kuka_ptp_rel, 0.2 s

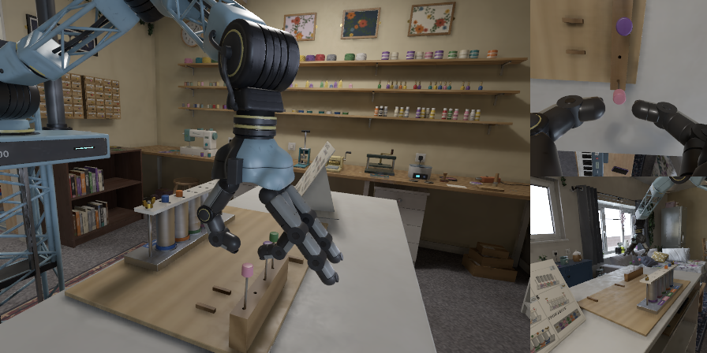R joints -21 56 -41 78 39 60 -32, 855 -39 166, -1 0 -100, 100 9 -1, 30, tips 0 -27 158, 30 124 158, 0 25 160, -30 124 157. Torso joints 590. Base. Camera 1042 -391 369, -42 88 -21, 90 44 5

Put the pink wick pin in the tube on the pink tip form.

PTP_REL {A1 0.29, A2 0.36, A3 0.15, A4 -0.53, A5 0.02, A6 0.09, A7 0.07}
GRIP(29.5)
